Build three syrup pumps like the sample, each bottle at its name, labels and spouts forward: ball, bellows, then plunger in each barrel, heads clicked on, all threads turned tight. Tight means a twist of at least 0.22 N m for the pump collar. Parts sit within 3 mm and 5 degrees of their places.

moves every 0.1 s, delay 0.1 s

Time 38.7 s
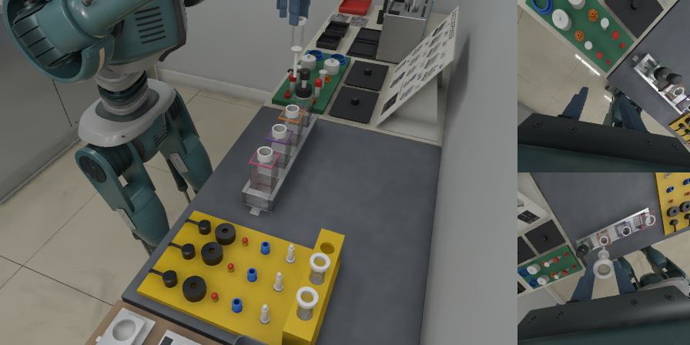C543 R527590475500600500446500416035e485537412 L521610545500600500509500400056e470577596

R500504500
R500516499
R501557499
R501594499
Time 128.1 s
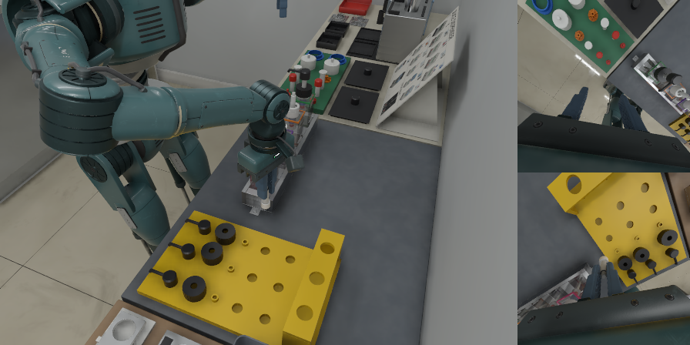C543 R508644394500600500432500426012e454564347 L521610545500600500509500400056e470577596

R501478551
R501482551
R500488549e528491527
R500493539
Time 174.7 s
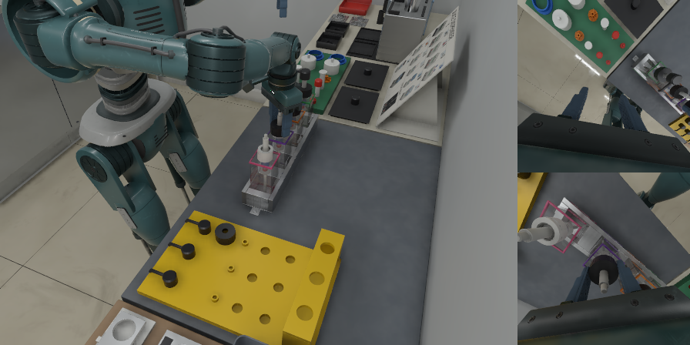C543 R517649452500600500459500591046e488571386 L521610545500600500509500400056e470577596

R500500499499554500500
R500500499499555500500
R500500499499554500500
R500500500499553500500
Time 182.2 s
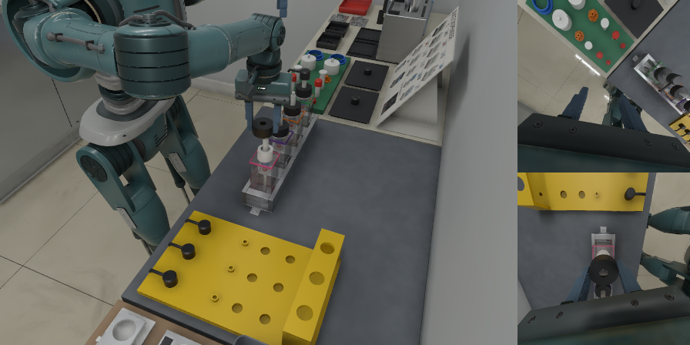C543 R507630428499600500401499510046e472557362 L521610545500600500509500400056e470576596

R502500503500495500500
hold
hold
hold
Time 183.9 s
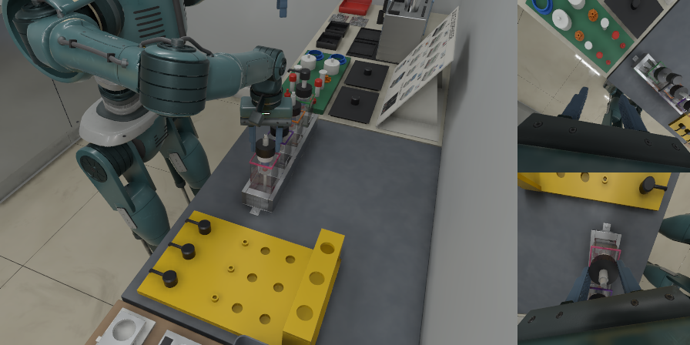C543 R508647429500600500400500503046e476566366 L521610545500600500509500400056e470577596

R500502500500542499500
R500502499500551500500e500500500
R501502499500553500500
R500502500500553500500
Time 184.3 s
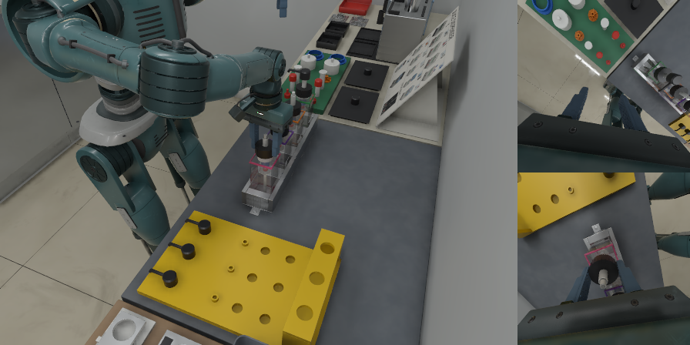C543 R508647429500600500420500560046e476566366 L521610545500600500509500400056e470577596

R500502500500553499500
R500502500499553499500
R500502499500553500500e501501502
R500502499500553500500
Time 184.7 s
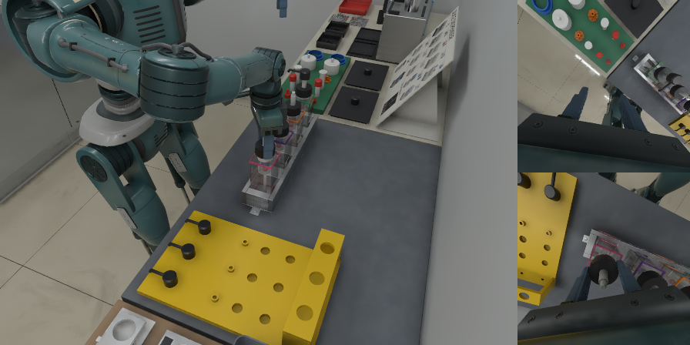C543 R508648429500600500487500599046e476568366 L521610545500600500509500400056e470577596

R500502500499553500500
R500502500499553500500
R500502500500553500500
R500502499500553500500
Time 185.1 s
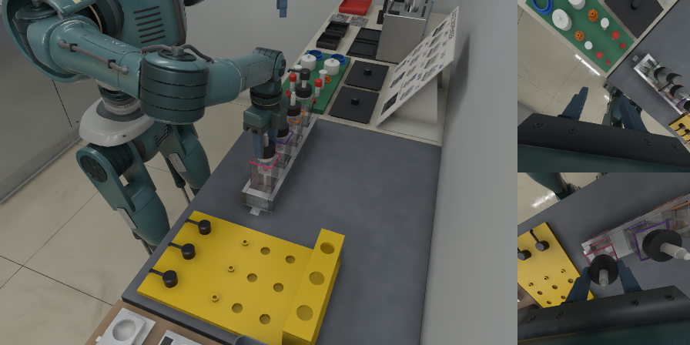C543 R508648429500600500563500578046e476568365 L521610545500600500509500400056e470577596

R500502500499552500500e501502501
R500502500499542500500
R500502500499530500510
R500502499500516500500
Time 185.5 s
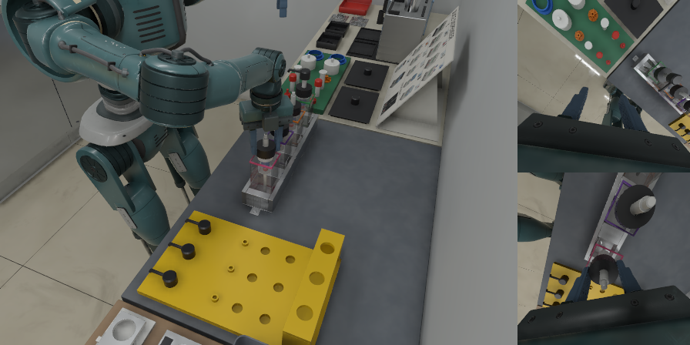C543 R508648429500600500598500521046e476569365 L521610545500600500509500400056e470577596

R500502500500506500500
hold
R500500500500496500500
R500500500500475500500
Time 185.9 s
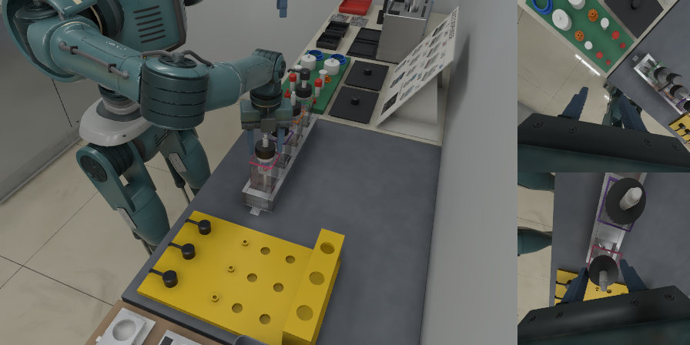C543 R508648429500600500599500512056e476570365 L521610545500600500509500400056e470577596

R500500500500454500500
R500499500500444500500e502494503
R500500500500442500500 Le500501500
R500500500500443500500
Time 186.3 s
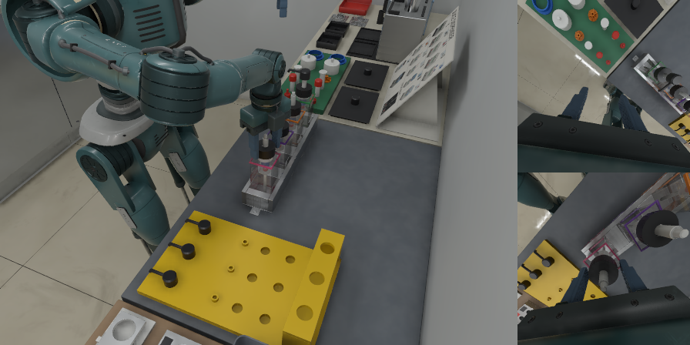C543 R508648429500600500569500573056e476569365 L521610545500600500509500400056e470576596

R500500500500443501500
R501499500500442501500
R500500500500442500500e500496500
R500500500501442500500
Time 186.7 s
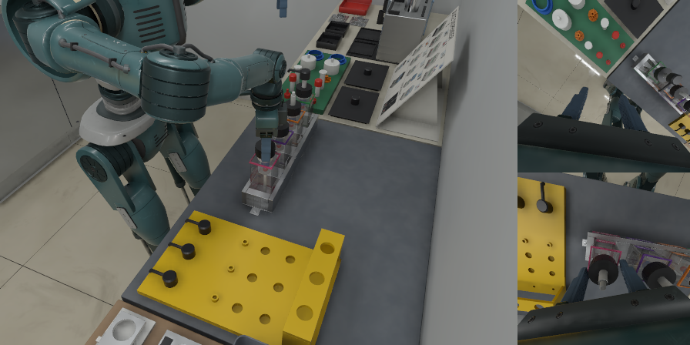C543 R508648429500600499488501599056e476568366 L521610545500600500509500400056e470577596

R500500500500443501500
R500500500500443501500
R500500500500442500500e500496500
R500500500501442500500
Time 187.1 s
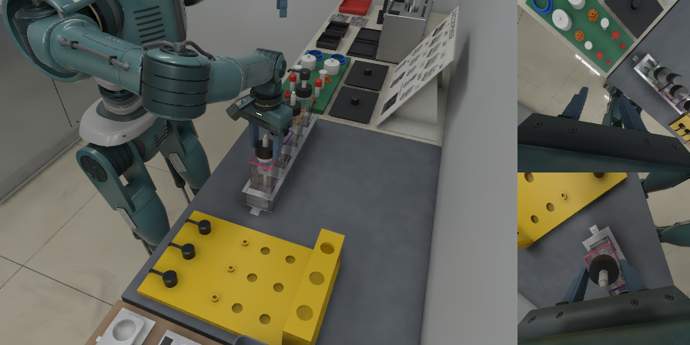C543 R508648429500600499416500554056e476567366 L521610545500600500509500400056e470577596

R500500500500442500500
R500500500500443500500
R500500500500443501500e500496500
R500500500500442501500
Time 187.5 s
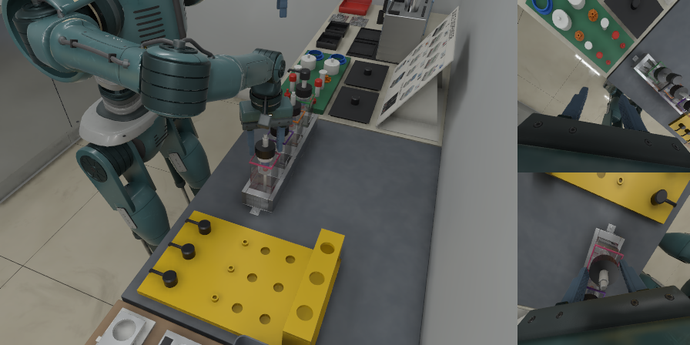C543 R508648429500600500405500470056e476566366 L521610545500600500509500400056e470577596

R500500500500442500500
R500500500500442500500
R500500500500443501500e500497500
R500500500500443501500
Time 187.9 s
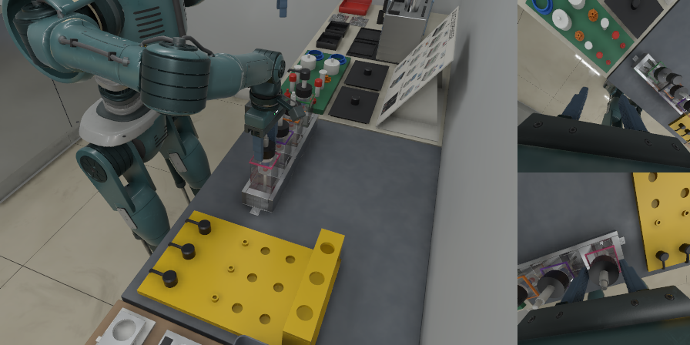C543 R508648429500600499463500407056e476565366 L521610545500600500509500400056e471577596

R500500500500444501500
R500500500500453500500
R500500500500465500484e501497501
R500500500500480500500
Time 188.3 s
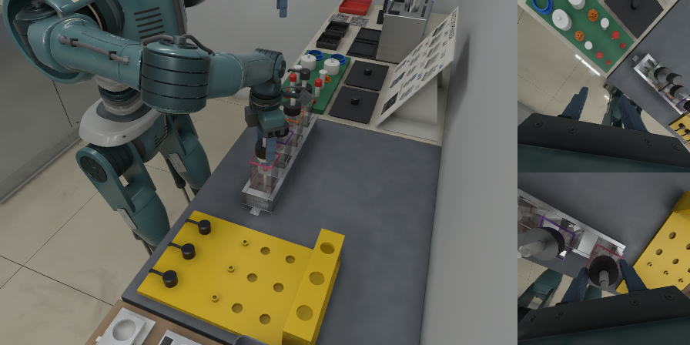C543 R508648429500600500538499407056e477565367 L521610545500600500509500400056e471578596

hold
hold
hold
hold
R500501500500523500490
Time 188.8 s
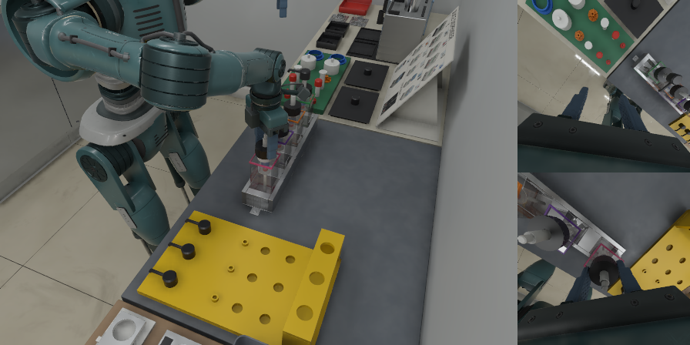C543 R508648429500600499548499412046e477564367 L521610545500600500509500400056e470577596

R500502500500546500500
R500502500500553500500
R500502500500554500500e500501500
R500502500500554500500
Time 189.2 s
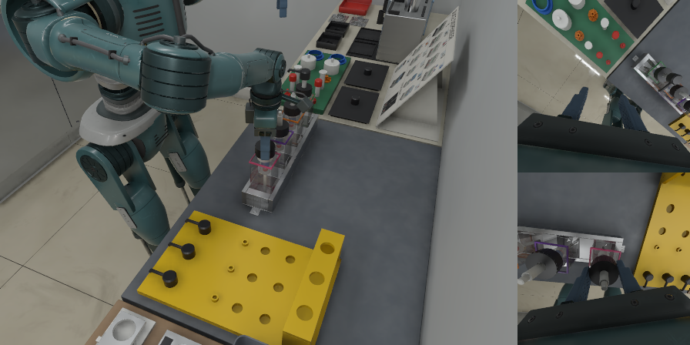C543 R508648429500600499496499400046e477565367 L521610545500600500509500400056e470577596

R500502500500554499500
R500502501500553499500
R500502501500554499500e500502500
R500502501500555499500
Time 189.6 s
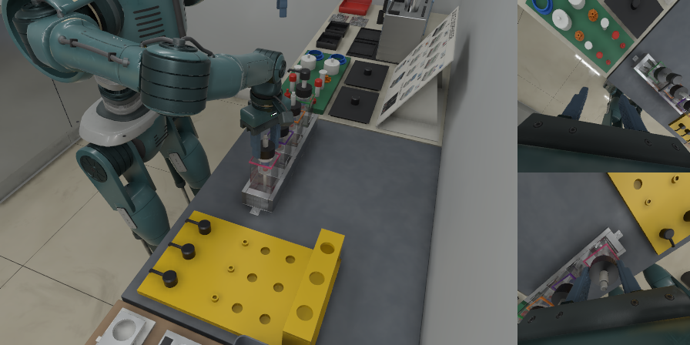C543 R508648429500600499419499442046e476566366 L521610545500600500509500400056e470577596

R500502501500555499500
R501502500500554499500e500501500
R501502500500554499500
R501502500500553499500
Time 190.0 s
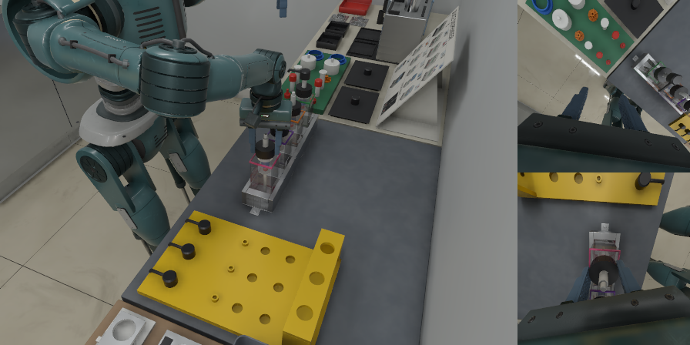C543 R508648429500600500402500520046e476566366 L521610545500600500509500400056e471577596

R501502500499554499500
R501502500499555499500
R501502500499554499500e501501501
R501502499499554499500
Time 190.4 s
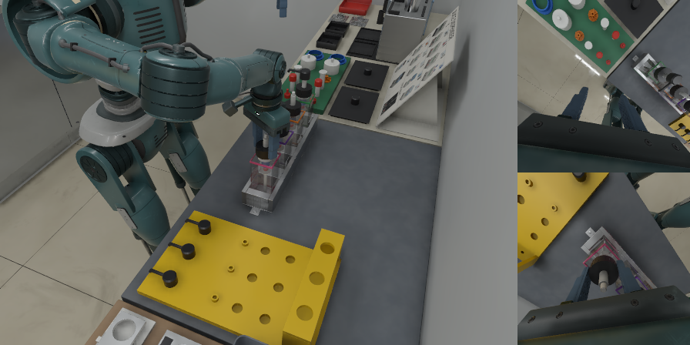C543 R508648429500600500447500585046e476568366 L521610545500600500509500400056e471577596

R501502499499554499500
R501502499499554499500
R501502499499554500500e501501501
R501502499499554500500
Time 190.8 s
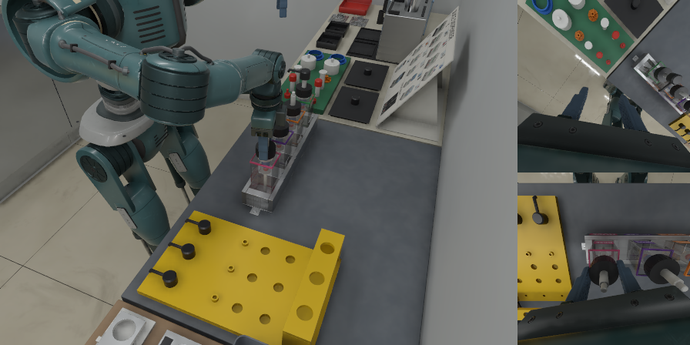C543 R508649429500600500526500597046e476569365 L521610545500600500509500400056e470577596

R500502499499554500500
R500502499499553500500
R500502499499551500500
R500502499499542500500e500502499
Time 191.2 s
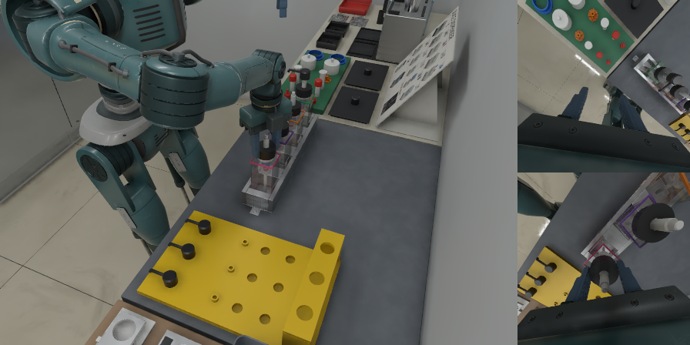C543 R508649429500600500583500556046e476570365 L521610545500600500509500400056e470576596

R500502499500531500510
R500502499500517501500
hold
hold
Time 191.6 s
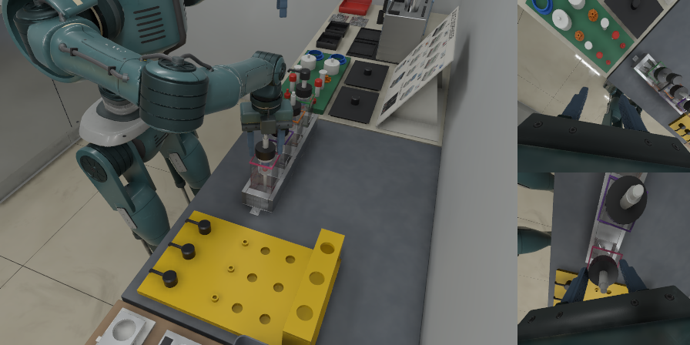C543 R508649429500600500599500512056e475571365 L521610545500600500509500400056e470577596

R499500501499496500500
R500500500500476500500
R500500500500454500500e501496502
R500500500500444500500
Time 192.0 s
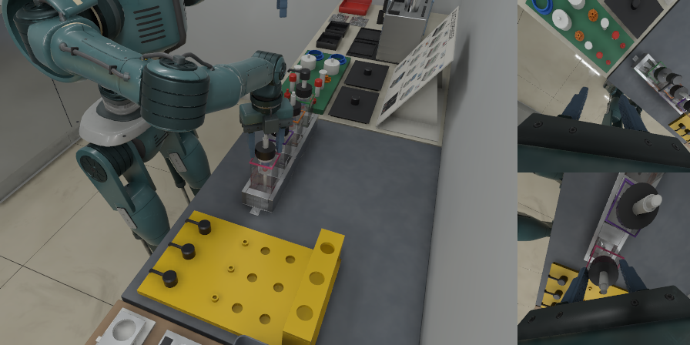C543 R508649429500600500593500536056e476571365 L521610545500600500509500400056e470577596

R500499500500442500500
R500500499500443500500
R500500500500442500500e500495500
R500500500500442501500
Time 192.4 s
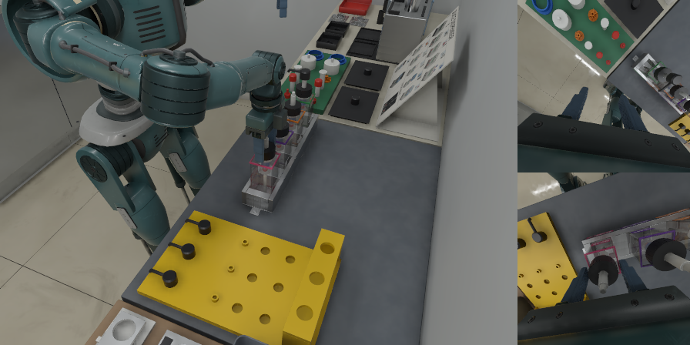C543 R508649429500600499532500595056e476569365 L521610545500600500509500400056e470577596

R500500500500442501500
R501500500501442500500e501497502
R500500500501443500500
R500500500500443500500
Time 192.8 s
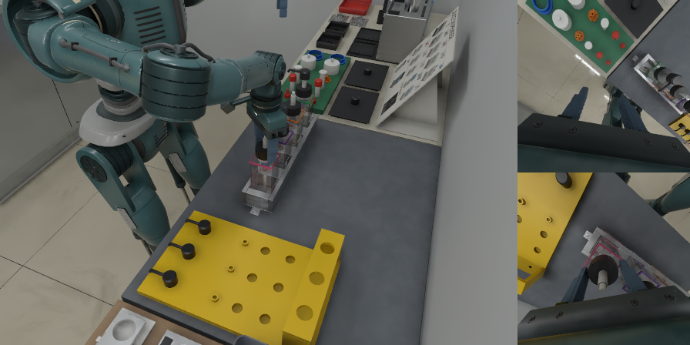C543 R508649429500600500447500585056e476568366 L521610545500600500509500400056e471577596

R500500500500442501500
R500500500500442501500e502496503
R500500500500443500500
R500500500500443500500
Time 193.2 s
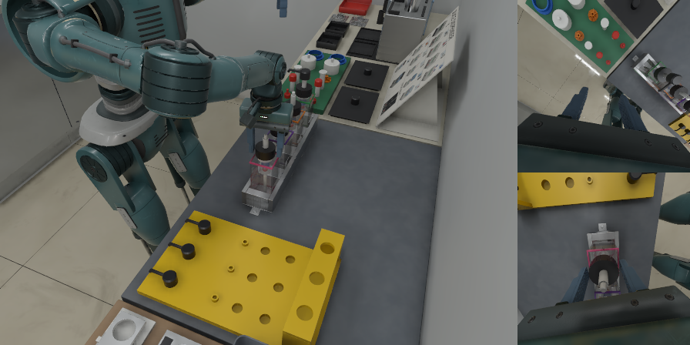C543 R508649429500600499401500513056e477567366 L521610545500600500509500400056e470577596

R500500500500442500500
R500500500501442501500
R500500500500442501500
R500500500500442500500e501496502
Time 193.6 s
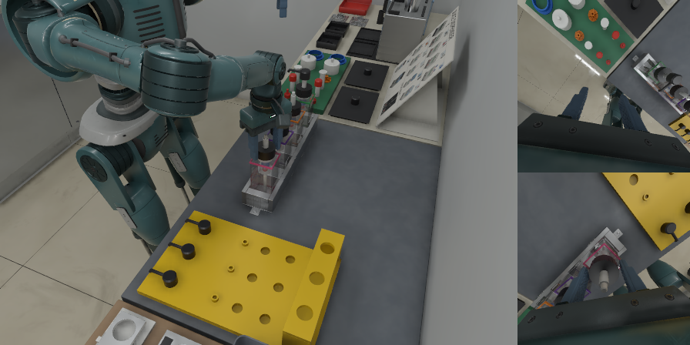C543 R508649429500600500427500432056e477566366 L521610545500600500509500400056e470577596

R500500500500443500500
R500500500500443501500
R500500500500445501500
R500500500500454500500
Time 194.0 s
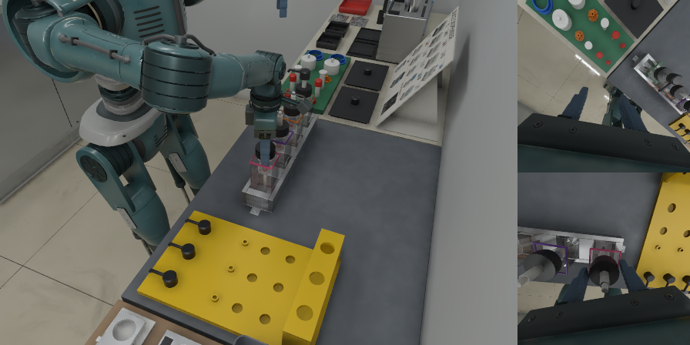C543 R508649429500600500506500400056e477565367 L521610545500600500509500400056e470577596

R500500500500464500479
R500500500500480500500
R500500500500494500500
hold
